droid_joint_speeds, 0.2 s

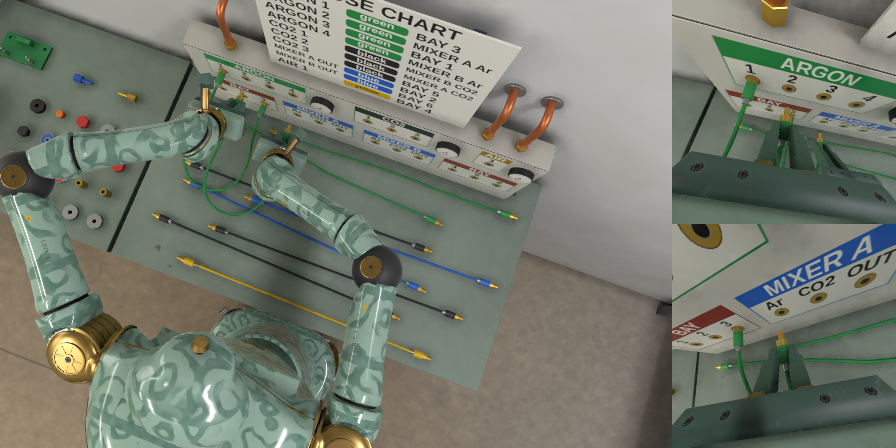R joints 103 -3 -109 72 -142 63 -100, 636 104 913, 64 21 -74, 2 -97 -25, 15. L joints 121 42 -110 103 -135 74 -130, 635 208 1027, 64 1 -77, 1 -100 0, 15. Torso joints 269. Base. Camera 311 -145 2072, 15 5 -99, 35 -94 0

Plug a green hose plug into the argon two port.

[-0.01, -0.01, 0.00, -0.04, 0.01, -0.02, -0.02, 1.00, -0.01, -0.01, 0.00, -0.03, 0.01, -0.01, -0.01, 1.00, 0.000, 0.000, 0.000, 0.00]
